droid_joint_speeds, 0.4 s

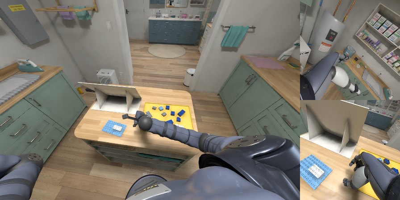R joints 18 25 -49 113 -3 -79 90, 495 -73 98, 18 35 -92, 89 -46 0, 29, tips 15 16 124, 15 77 125, 6 43 74, -10 40 66, -21 39 59. L joints 53 16 32 133 -31 -102 64, 414 560 569, 89 35 -29, 38 -93 4, 96, tips 15 12 123, 21 -106 124, 4 -106 125, -13 -107 122, -28 -104 102. Torso joints 865. Base. Head -23 47. Camera 124 -31 705, 63 -26 -74, -38 -92 0

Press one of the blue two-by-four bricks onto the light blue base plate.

[-0.20, 0.82, 0.21, 0.33, 0.56, 0.50, -0.31, 0.69, 0.000, 0.000, 0.000, 0.000, 0.000, 0.000, 0.000, 0.000, 0.000, 0.000, 0.000, 0.000, 0.000, 0.000, 0.000, -0.01, 0.00, 0.00, 0.00, 0.00, 0.00, 0.00, 0.00, 0.000, 0.000, 0.000, 0.000, 0.000, 0.000, 0.000, 0.000, 0.000, 0.000, 0.000, 0.000, 0.000, 0.000, 0.000, 0.001, 0.000, 0.000, 0.000, 0.00, 0.00]
